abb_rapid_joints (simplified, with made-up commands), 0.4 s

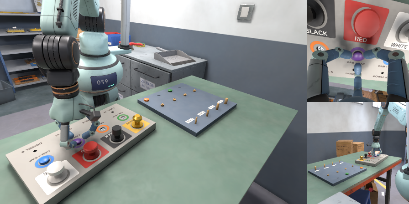R joints 26 45 87 5 40 64, 490 -257 39, 1 -1 -100, -7 -100 1, 29, tips 0 -23 132, 20 11 132, -19 11 132. Torso joints 282. Base. Camera 922 -316 383, -70 53 -47, 59 81 4
MoveAbsJ [26.5,45.4,87.3,4.8,40.3,64.2], v10, fine, tool0;
g_MoveTo 29.4;
Set_thumb [0.0,-22.9,132.3];
Set_index [20.0,11.0,132.0];
Set_middle [-19.5,11.2,132.3];
Set_torso [282.0];
Set_base [0.0,0.0,0.0];

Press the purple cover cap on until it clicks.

MoveAbsJ [26.4,45.2,87.3,4.8,40.5,64.3], v10, fine, tool0;
g_MoveTo 18.3;
Set_thumb [0.0,-16.5,132.3];
Set_index [14.6,8.3,132.0];
Set_middle [-14.2,8.5,132.3];
